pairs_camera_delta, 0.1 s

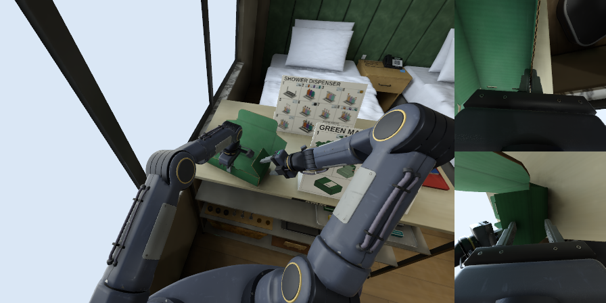R 176 67 816, -52 19 84, 64 73 23, 60. L 12 79 866, 0 68 73, -52 62 -59, 3. Base. Head -12 47. Camera 727, 0 -68 -73

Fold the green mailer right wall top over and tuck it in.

R: position x=-10 y=+3 z=+14 rotation rx=+1.4 ry=+8.2 rz=-2.2 grip=-6 | L: position x=+0 y=+0 z=+0 rotation rx=-0.3 ry=-0.1 rz=+0.1 grip=-3 | base forward=+0 left=+0 turn_left=+0.0
